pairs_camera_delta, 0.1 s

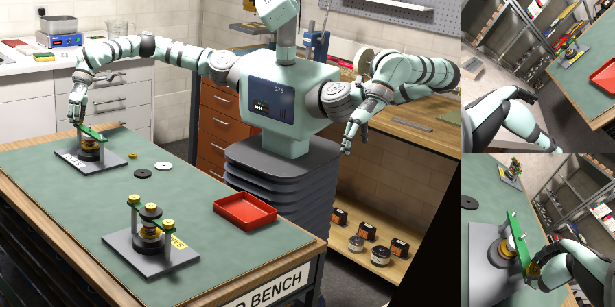R -482 -108 1774, -8 91 41, -25 38 -89, 20, tips 14 24 104, 20 56 105, 5 57 105. L 296 -21 1326, -7 92 40, 64 -26 72, 81, tips 13 10 103, 18 -89 104, 3 -90 105. Camera 767, 7 -92 -40

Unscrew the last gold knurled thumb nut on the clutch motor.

R: position x=-1 y=+0 z=-1 rotation rx=+1.7 ry=-24.5 rz=-11.3 grip=-15 thumb thumb_x=+0 thumb_y=+13 thumb_z=-3 index index_x=-1 index_y=-8 index_z=-2 middle middle_x=+0 middle_y=-7 middle_z=-2 | L: position x=+0 y=+0 z=+0
